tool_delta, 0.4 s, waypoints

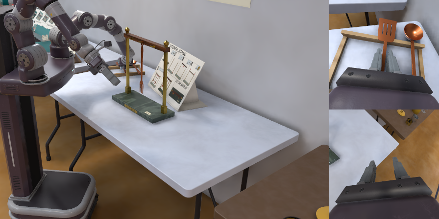R -187 551 1438, 71 64 -29, -2 -40 -92, 48. L -262 833 2453, -23 65 72, 95 1 30, 18. Base. Camera 1622, 1 42 91, 100 -3 0

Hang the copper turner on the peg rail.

R500500500 L504500496500500500482 B500500500
